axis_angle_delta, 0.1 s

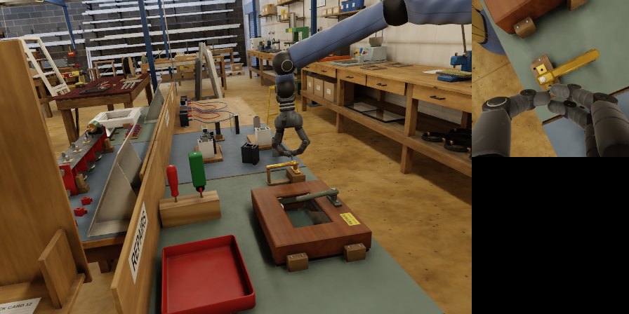R 701 -629 26, -9 19 -98, 98 -16 -12, 0, tips 0 -11 159, 15 10 160, -15 6 159. Base. Camera 615 600 494, 23 -91 -35, -97 -22 -9

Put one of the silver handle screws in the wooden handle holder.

position: -0.1 -0.1 -0.4; rotation: -0.67 -0.12 -0.73 0.4; thumb: 0.0 0.2 -0.2; index: 0.0 -0.4 -0.2; middle: 0.0 0.0 0.0
base: 0.0 0.0 0.0
